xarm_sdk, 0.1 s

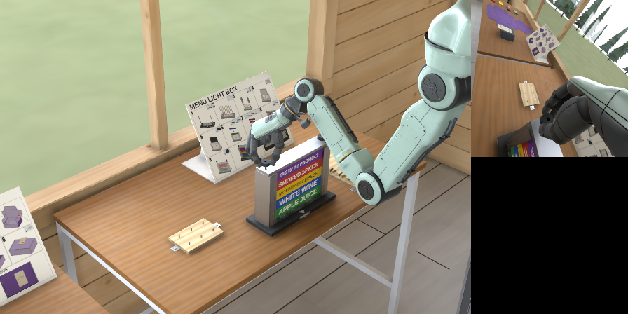R 556 -259 255, 1 0 -100, 98 20 0, 20, tips 21 34 149, 31 73 150, 8 75 150, -13 52 68. Base. Camera 225 1484 1344, 20 -83 -52, -97 -23 -1
arm.set_servo_cartesian([556.2, -258.7, 255.3, 179.7, 0.2, 101.4])
arm.set_gripper_position(149)
arm.move_thumb(20.6, 34.3, 149.1)
arm.move_index(31.0, 72.7, 150.2)
arm.move_middle(8.4, 74.6, 149.8)
arm.move_ring(-13.3, 52.1, 67.6)
base.move(0.0, 0.0, 0.0)

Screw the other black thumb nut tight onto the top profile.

arm.set_servo_cartesian([556.3, -258.9, 251.2, 179.7, 0.3, 101.4])
arm.set_gripper_position(40)
arm.move_thumb(22.7, 48.4, 145.8)
arm.move_index(29.5, 64.7, 147.6)
arm.move_middle(8.1, 69.0, 147.7)
base.move(-0.1, 0.0, 0.0)
